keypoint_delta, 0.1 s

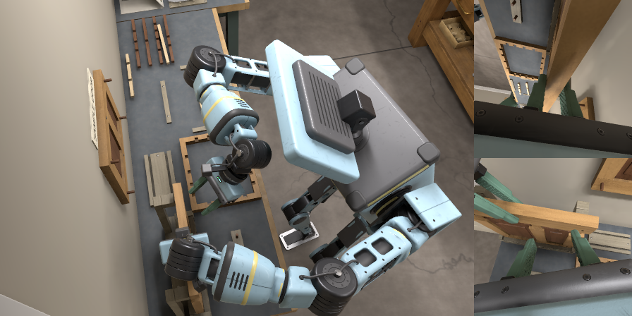R -94 1032 445, -62 74 -25, -52 -16 84, 56. L -129 1059 349, -11 87 48, -98 -1 -20, 22. Base. Camera 1374, 0 87 48, 100 0 0

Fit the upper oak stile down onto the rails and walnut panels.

R500500500 L499505500521500504478500495 B500500500
